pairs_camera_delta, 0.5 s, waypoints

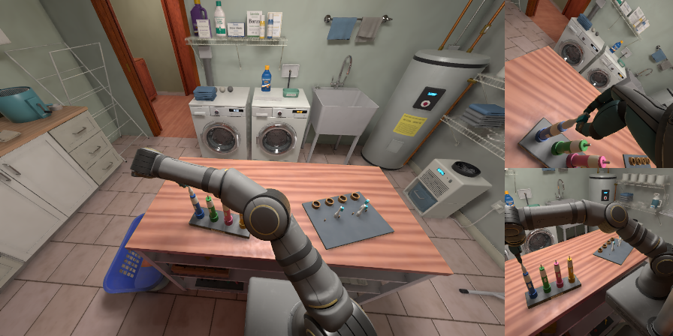R -243 52 620, 0 73 68, 23 -66 71, 9, tips 13 24 104, 13 53 105, 6 37 52. Base. Camera 723, 0 -73 -68

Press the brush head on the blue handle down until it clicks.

position x=+0 y=-16 z=-15 rotation rx=+0.0 ry=+0.3 rz=-0.3 grip=+4 thumb thumb_x=+0 thumb_y=-3 thumb_z=+0 index index_x=-1 index_y=+4 index_z=+0 middle middle_x=+0 middle_y=-1 middle_z=+9
